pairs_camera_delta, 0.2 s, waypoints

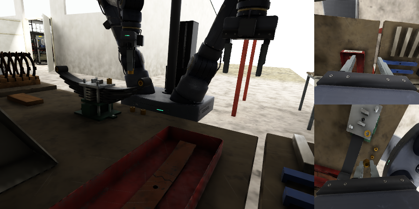R -97 -139 697, -5 96 28, 8 -28 96, 18. L 213 -88 474, -5 96 28, 85 19 -49, 66. Base. Camera 258, 5 -96 -28

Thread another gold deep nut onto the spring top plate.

R: position x=-55 y=+0 z=+1 rotation rx=+1.3 ry=-28.1 rz=-8.1 grip=-6 | L: position x=-1 y=+0 z=+0 | base forward=+0 left=+0 turn_left=+0.0
